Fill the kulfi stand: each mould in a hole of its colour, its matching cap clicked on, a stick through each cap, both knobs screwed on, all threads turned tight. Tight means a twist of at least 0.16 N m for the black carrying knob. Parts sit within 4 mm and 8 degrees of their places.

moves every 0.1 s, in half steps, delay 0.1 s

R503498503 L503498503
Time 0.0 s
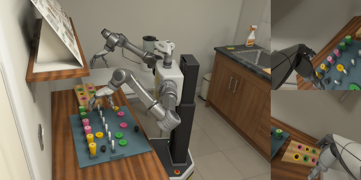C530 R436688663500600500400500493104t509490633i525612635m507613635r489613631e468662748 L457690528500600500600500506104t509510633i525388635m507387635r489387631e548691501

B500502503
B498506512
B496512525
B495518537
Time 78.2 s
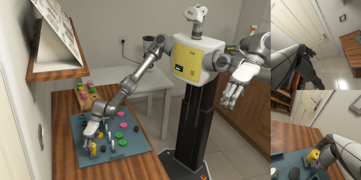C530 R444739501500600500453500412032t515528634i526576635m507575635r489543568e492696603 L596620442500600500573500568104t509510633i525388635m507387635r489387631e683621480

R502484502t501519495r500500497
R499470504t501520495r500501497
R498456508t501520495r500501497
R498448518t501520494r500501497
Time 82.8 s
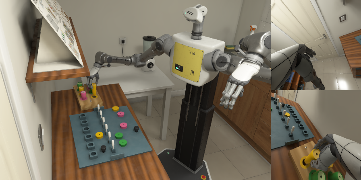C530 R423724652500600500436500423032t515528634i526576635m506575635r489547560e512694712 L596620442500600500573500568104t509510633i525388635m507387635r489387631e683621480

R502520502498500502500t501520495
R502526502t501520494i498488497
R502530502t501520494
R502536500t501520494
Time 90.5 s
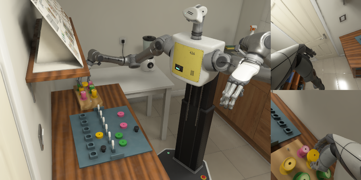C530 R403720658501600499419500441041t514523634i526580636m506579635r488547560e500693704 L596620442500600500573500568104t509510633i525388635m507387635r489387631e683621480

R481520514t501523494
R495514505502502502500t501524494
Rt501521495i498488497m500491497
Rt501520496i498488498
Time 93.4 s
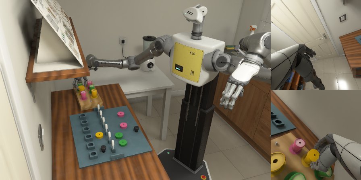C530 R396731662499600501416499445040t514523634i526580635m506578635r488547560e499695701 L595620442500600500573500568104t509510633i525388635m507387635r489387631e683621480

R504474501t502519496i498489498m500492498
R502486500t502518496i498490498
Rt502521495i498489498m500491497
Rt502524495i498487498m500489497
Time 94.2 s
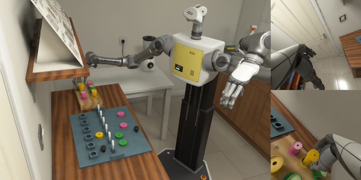C530 R396726662499600501416499445041t514522634i526580636m506579635r488547560e498693702 L595620442500600500573500568104t509510633i525388635m507387635r489387631e683621480

R504506501498500500500t503529492
R502512500498500502500t503528492
R502518502497500503500t503527493i498486497m500488497
R502524502496500501500t502519496i498490498m500492498
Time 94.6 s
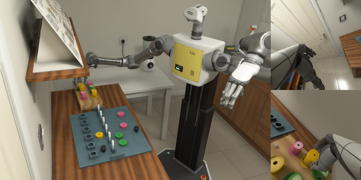C530 R396727662498600500416499445041t514522634i527580635m506578635r488547560e499694702 L596620442500600500573500568104t509510633i525388635m507387635r489387631e683621480

R502520502496500501500t500506499i499497499m500498499
R502514502t500499500i500501500m500500499
R503508503500500502500m500501500
Ri500501500
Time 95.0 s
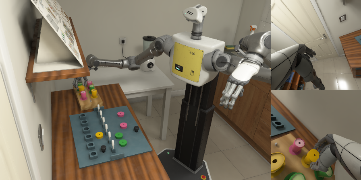C530 R396732663498600497416496445043t514521634i526581635m506579635r488547560e500696701 L596620442500600500573500568104t509510633i525388635m507387635r489387631e683621480

Rt500499500i500501500m500501500
Rt500497500i500503500m500503500
Rt499493500i500507500m500508500r500498504
R502496500t499492500i499508500m500509500r500499505
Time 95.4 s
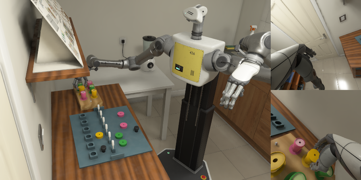C530 R396732663497600497416496445047t513519634i527583635m506581635r488547560e501696701 L596620442500600500573500568104t509510633i525388635m507387635r489387631e683621480

R502484500t499495500i499505500r500499506
R504472499i499501500m500502500r501499506
R514464491500496500500r501499505
R531462480500492500500r500498504
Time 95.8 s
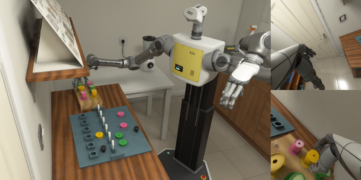C530 R396730662497600497416496445061t512512634i526590635m506590635r489545567e501695702 L596620442500600500573500568104t509510633i525388635m507387635r489387631e683621480

R555468465500486500500e520506511
R574482451500480498500r500499502
R584492443500478498500
R587500441500478498500
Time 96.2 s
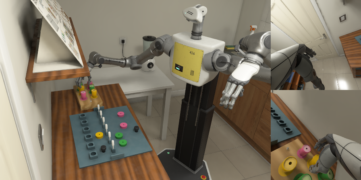C530 R407724655497600498422496437061t512512634i525589635m506589635r489543571e505696705 L596620442500600500573500568104t509510633i525388635m507387635r489387631e683621480

R589506440500476498500
R589510440500476498500
R587514441500476498500
R587516441498476498500e528520496
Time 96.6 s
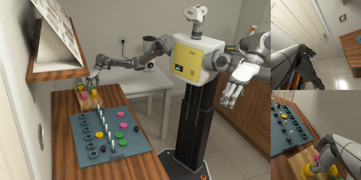C530 R425725642497600499434497425061t512512634i525589635m506589635r489543572e513699707 L596620442500600500573500568104t509510633i525388635m507387635r489387631e683621480

R586518443498476498500e528522492
R587520441500478498500
R587524441501478496500
R584526443501476496500
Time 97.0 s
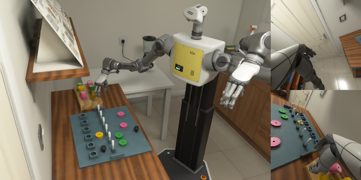C530 R443728629498600499447498415061t512512634i525589635m506589635r489543572e519704706 L596620442500600500573500568104t509510633i525388635m507387635r489387631e683621480

R584528445500476498500
R582530444498478498500e525524481
R582534444498478498500e526528477
R577538447500480498500
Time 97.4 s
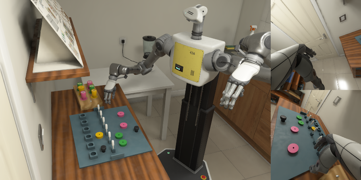C530 R462735617499600500462499407061t512512634i525589635m506589635r489543572e524708704 L596620442500600500573500568104t509510633i525388635m507387635r489387631e683621480

R567542455500482500500
R553542464498486500500
R533536481498492498500
R516526493500496498500
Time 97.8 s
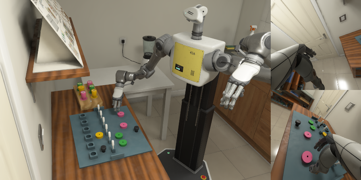C530 R476744606500600500475500403061t512512634i525589635m506589635r489543572e530713700 L596620442500600500573500568104t509510633i525388635m507387635r489387631e683621480

R504514501500498500500
R502504502
hold
hold
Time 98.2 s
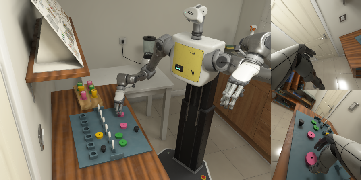C530 R478747605500600500477500403061t512512634i525589635m506589635r489543572e531713699 L596620442500600500573500568104t509510633i525388635m507387635r489387631e683621480

hold
hold
R499500504
R497500503
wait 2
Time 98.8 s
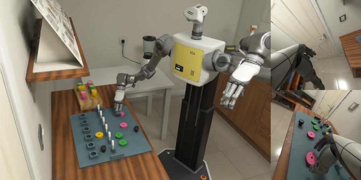C530 R478748605500600500477500403061t512512634i525589635m506589635r489543572e531713699 L596620442500600500573500568104t509510633i525388635m507387635r489387631e683621480

R502500502
R500512502
R500524500t500502500i500498500m500499500
R500530500t501505500i500495500m500495500
R500528502t501508500i500492500m500492500
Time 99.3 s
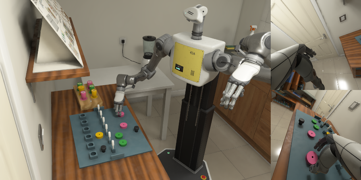C530 R478750605500600500477500403061t512512634i525589636m506589635r489543572e531714699 L596620442500600500573500568104t509510633i525388635m507387635r489387631e683621480

R502516502t502510500i500490500m500490500
R502506502t500503500i500498500m500499500
Rt501516497i499492498m500494498r500501498
Rt503531492i499485497m500487496r500500497
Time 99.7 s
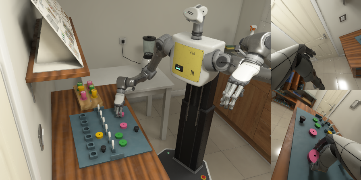C530 R478754605500600500477500403046t513520634i526581636m506582635r489543572e533714698 L596620442500600500573500568104t509510633i525388635m507387635r489387631e683621480

Rt504541486i498479495m500481494r500500497
Rt504539486i498479495r500500497
Rt504540485i497476494m500479493r500500497
R499496504t504539486i497477494m499480494r500500497
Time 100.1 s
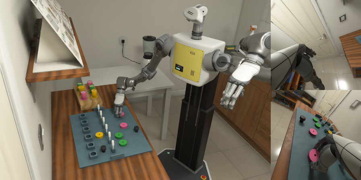C530 R478754605500600500477500403041t514523634i526580635m507580634r489544567e533714698 L596620442500600500573500568104t509510633i525388635m507387635r489387631e683621480

R499486504t503537487m499481494r500500497e498502498
R496474507500502500500t503534489i497480495m499483495r500501497
R483460523500506500500t502530491i498483497m500485496r500501497
R466448544500512500500t502527493i498484497m501487497r500501497
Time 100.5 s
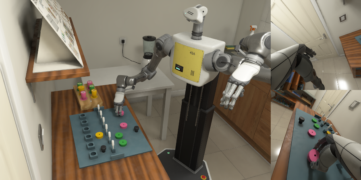C530 R477751606500600500476500403041t514523634i526580635m506579635r489544564e533714699 L596620442500600500573500568104t509510633i525388635m507387635r489387631e683621480

R452446561500518500500t502525493i498485497
R441448571500522500500t501523494i498486497m500488496r500501498e489474532
R436454576500524500500t501521495i498487497m500489497e491474531
R436460578500524500500t501521495r500502499e491472531
